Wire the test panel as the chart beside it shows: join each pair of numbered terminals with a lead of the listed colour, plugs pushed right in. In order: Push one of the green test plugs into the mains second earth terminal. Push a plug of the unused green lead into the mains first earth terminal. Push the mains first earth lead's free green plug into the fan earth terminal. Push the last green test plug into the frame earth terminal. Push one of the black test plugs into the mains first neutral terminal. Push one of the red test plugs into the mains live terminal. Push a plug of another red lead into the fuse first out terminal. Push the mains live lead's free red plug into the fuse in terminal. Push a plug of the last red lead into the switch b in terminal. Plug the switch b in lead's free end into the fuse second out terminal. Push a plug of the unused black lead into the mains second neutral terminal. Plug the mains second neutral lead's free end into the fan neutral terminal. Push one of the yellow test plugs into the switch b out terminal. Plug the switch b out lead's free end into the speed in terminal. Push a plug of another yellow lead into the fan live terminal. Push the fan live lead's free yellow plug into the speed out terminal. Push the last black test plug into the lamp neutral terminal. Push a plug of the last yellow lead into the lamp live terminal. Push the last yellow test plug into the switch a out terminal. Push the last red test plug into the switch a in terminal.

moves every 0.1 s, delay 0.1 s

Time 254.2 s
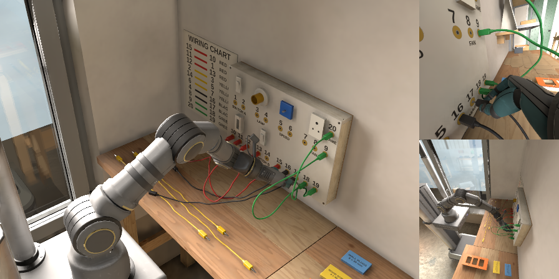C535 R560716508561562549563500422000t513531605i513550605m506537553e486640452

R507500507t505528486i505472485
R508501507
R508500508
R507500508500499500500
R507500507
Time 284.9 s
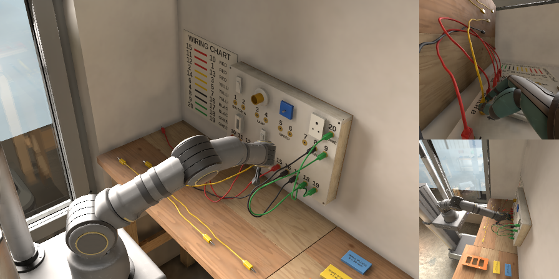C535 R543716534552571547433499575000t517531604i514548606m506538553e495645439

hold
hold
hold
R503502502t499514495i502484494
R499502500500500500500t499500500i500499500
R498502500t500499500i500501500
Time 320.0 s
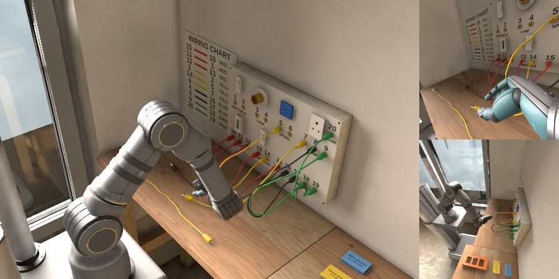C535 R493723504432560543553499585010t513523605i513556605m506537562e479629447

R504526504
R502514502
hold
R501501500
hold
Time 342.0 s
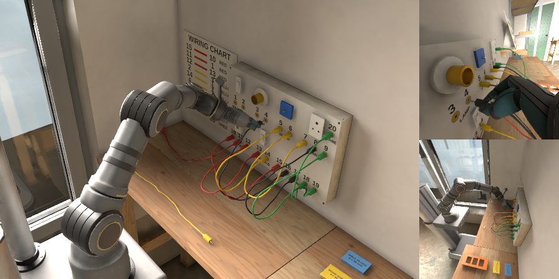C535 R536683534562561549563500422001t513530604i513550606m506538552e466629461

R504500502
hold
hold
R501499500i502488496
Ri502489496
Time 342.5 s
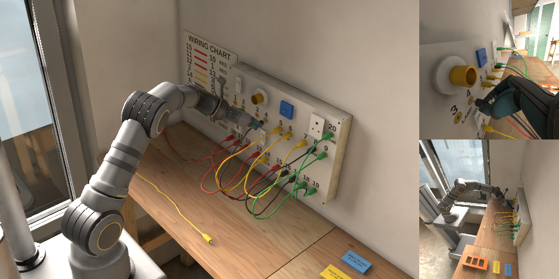C535 R537683535562561549562500422001t513530604i513550606m506538552e467630462

Ri502488496
R502499501500500501500t502515494i503483493m500500501
R503499502499500502500t501513496i502486495
R505499503498500503500t502516494i503483493
R507499504498499503500t502518493i504480492
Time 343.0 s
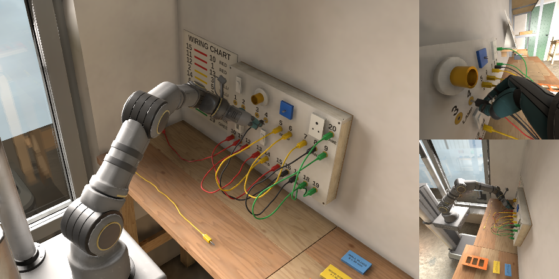C535 R537683535561562549562500422001t513530604i513549605m506538553e467631462

R508499505t503521491i505478490
R508500506t503524489i505475487
R507500507t504526488i506473486
R508500508t504527487i506472485
R509501509500500500500t505527487
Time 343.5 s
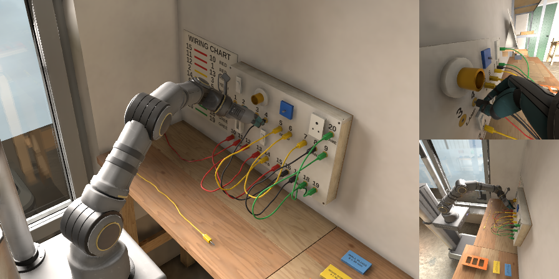C535 R539683537559565548563500422000t512531604i513549605m506538553e468633463

R509501509t506527487
R509502509t507527487
R507502508500499500500
R505501505
hold
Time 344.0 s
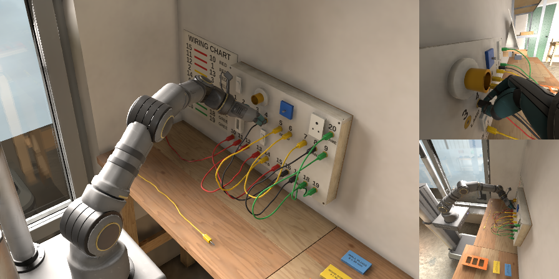C535 R541682538559565547562500422000t508531604i513549605m506538553e469635465

hold
R503501502t504515495i503485494
R501501499500500500500t500501500i500499500
R501501498t500499500i500501500
Rt500499500i499501500
Rt500499499i500502499
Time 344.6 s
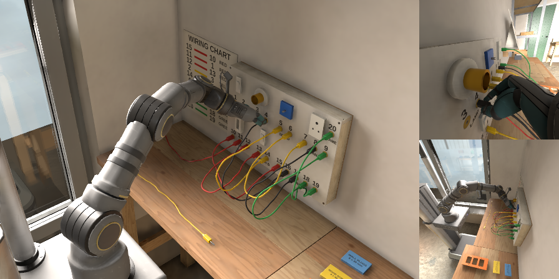C535 R541682538559565547562500422002t508529604i513550606m506538553e469634464

R501500499t500498500i499503500
R496495496499499500500t502495500i500506500m500499503
R490490491498498500500t504494500i500504500m500500504
R481486485494496501500t504496500i500502500m500499506
R473486481488493501500t503499500m499500504
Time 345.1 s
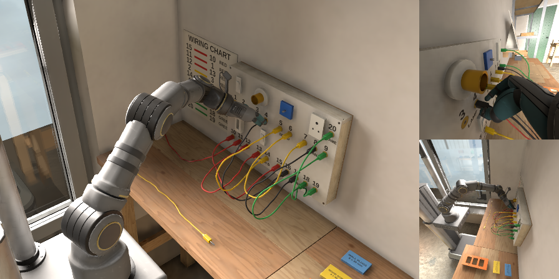C535 R539681537559566547563499422009t510524604i513555605m506537555e468632463

R466489479482489501500
R462493478479487501500m500500502
R461497479477485502500m500500502
R462500480475485502500
R465504480475485502500m500500502
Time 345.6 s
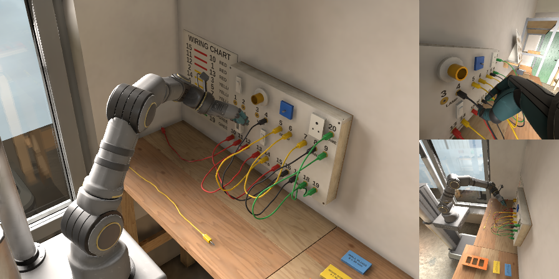C535 R525677528551577539574483435011t512523604i513556605m505537560e460621453

R467508480475485502500
R471512479475485502500
R473515479475485502500
R476519478475485503500
R478522478475485503500
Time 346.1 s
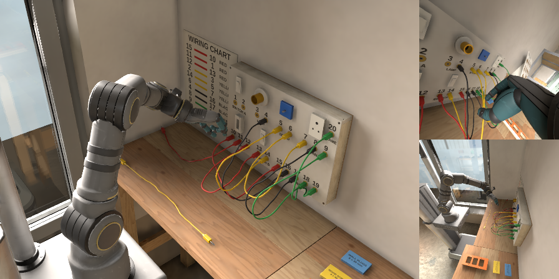C535 R507682517541590513588464470011t513523604i513556605m505537562e453616446

R481525478475485503500
R483527479475485503500
R484531479475485503500
R485533480475485503500
R486535482475485503500
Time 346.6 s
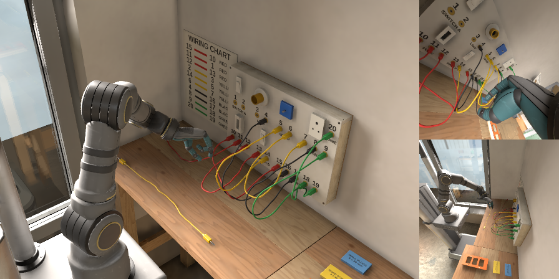C535 R497694506537592485593464508011t513523604i513556605m505537562e451614445

R488537483475486504500
R489539485475485504500
R490541485476485504500
R492544486476485504500
R494546486477486504500e518522526
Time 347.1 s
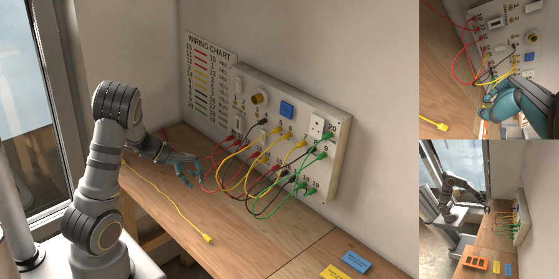C535 R491712498539582459588480543010t513523604i513556605m505537562e455618451

R497545486481488503500e518524526
R501541486486491502500
R504532488491494502500
R505523491
R504512495
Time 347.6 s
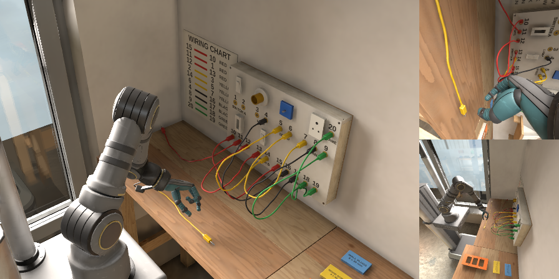C535 R490730491544570444580498560010t513523604i513556605m505537562e462628463

hold
R501500499500500500500
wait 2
R505505495
R510510491
R514517487
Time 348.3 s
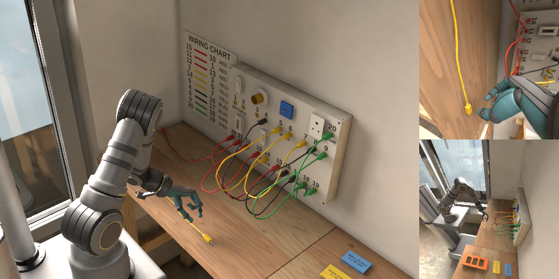C535 R491735489544569443579500562010t513523604i513556605m505537562e463630464

R515520486
R514521487500499500500
R511520489
R507516492
R505512495
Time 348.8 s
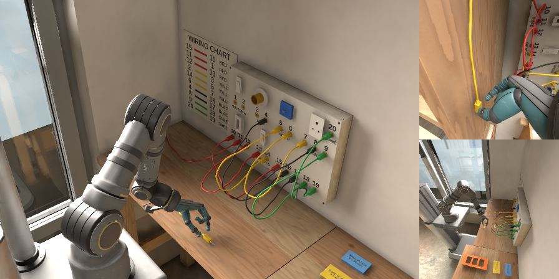C535 R497744484545569443578500562010t513523604i513556605m505537562e467636467

R503506498
hold
hold
Rt500502500i500497500
Rt501504500i501495500
hold
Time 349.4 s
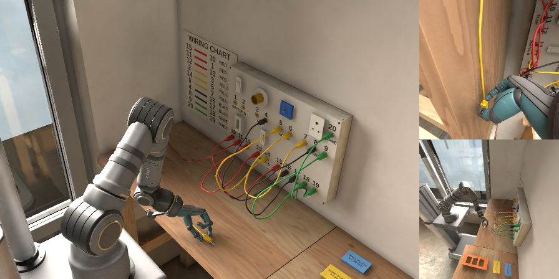C535 R498746483545569444578500562010t512524604i512555606m505537562e469638468

Rt501504501i501494500
Rt500503500i501493499
Rt500504500i501492499
Rt500506500i501491499
hold
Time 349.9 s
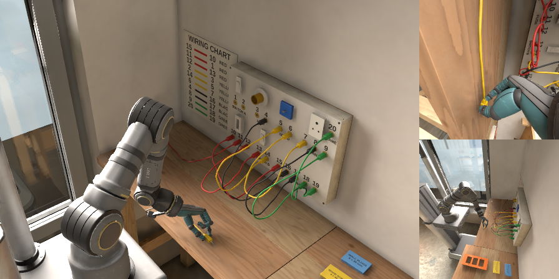C535 R498746483545569444578500562003t512529605i513552606m505537562e469638468

Rt500503499i501493498
Rt502510496i503485495m500500498
Rt502517492i504478490m500500497
Rt503519491i505477489
R499501499t502519492i504476489m500500497
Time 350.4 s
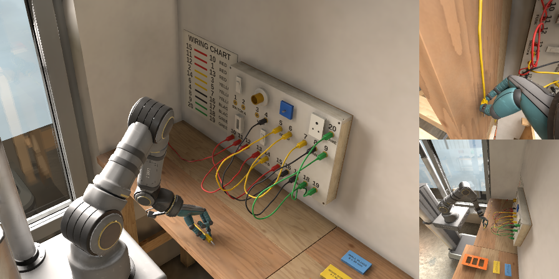C535 R499746483545569444578499562000t513531604i513550606m505537560e469638468

R499493500
R498484501m500500497
R498471504t502517494i503480492
R496462508501500500500t502511497i501486495m500500497
R495452512504501500500t503510497i501488496
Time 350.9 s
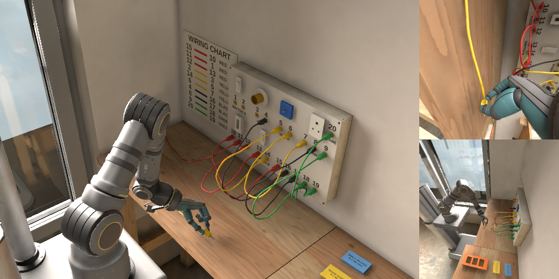C535 R498739484545569444578500562000t512530604i514549606m505537556e467633465

R495445515508501501500i501489496m500500498
R496440518513502502500t502512496i502488496m500500498
R497438519517502503500t502514495i502486495
R497439519520498504500t502512496i502488496m500501498
R498443517522493505500t502514495i503486495
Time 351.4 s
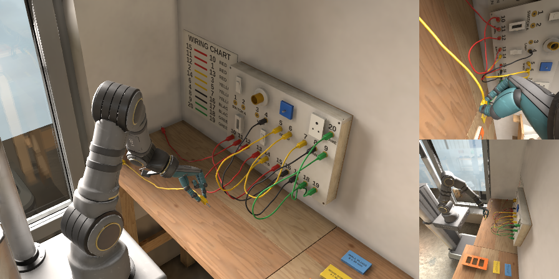C535 R495716491542578454579492560001t513529605i513549606m506537554e455617448

R499449516523488503500t502516495i503484494
R501454516522484501500t502518493i503482492
R502460518520481498500t502512496i501488495
R504465519517479495500t502510497i501489496
R506472519513477492500t502511496i501488496
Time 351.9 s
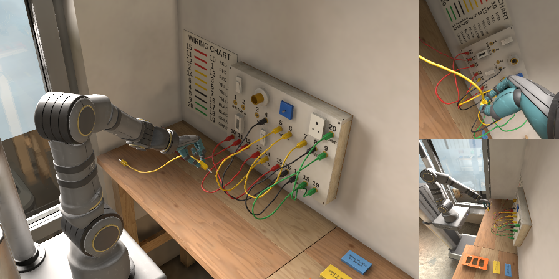C535 R495693501545589493567472569001t512530604i514549606m506538552e436610426

R507478519508476490500
R508484520504476488500t502513496i501485495
R509488520500475487500t502515495i502483494
R510491520498475486500t503518494i503482493
R511493519495476486500t503516494i503484494
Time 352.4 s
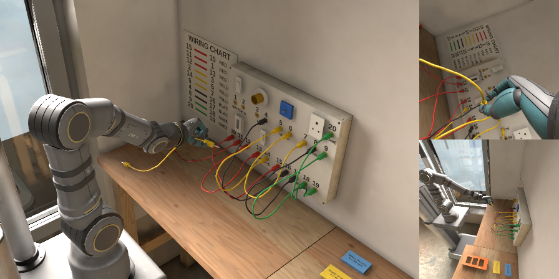C535 R499682511555580523531455584001t513530605i513549606m506538552e435610422

R512496518493476486500t503518493i503482493
R514498517491476487500t503520492i504480491
R515499516490476487500t503521491i504478490
R516500516489477488500
R517500516488477488500
